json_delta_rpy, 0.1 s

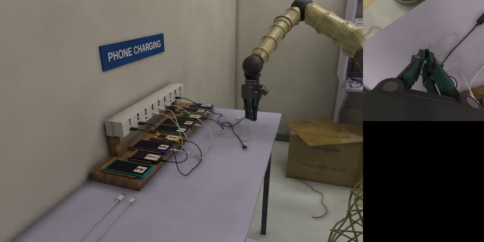R 499 -423 881, 0 2 -100, 95 31 1, 7. Base. Camera 901 799 1356, -6 -93 -36, -100 8 -5

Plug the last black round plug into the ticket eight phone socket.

{"arm": {"position": {"x": 2.8, "y": -13.9, "z": 1.5}, "rotation": {"roll": 0.0, "pitch": 0.0, "yaw": -8.1}, "grip": 0.00}, "base": {"forward": 0.1, "left": 0.0, "turn_left": 0.0}}
